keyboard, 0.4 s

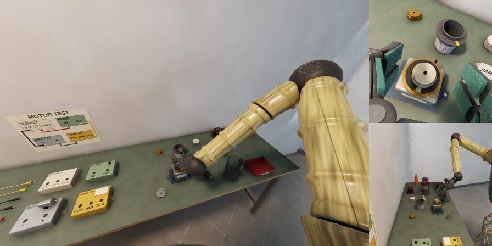R -19 588 491, -30 66 69, 92 1 39, 82. Base. Camera 1619, 0 55 83, 100 0 0

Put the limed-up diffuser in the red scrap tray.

> a10 f42 w24 x14
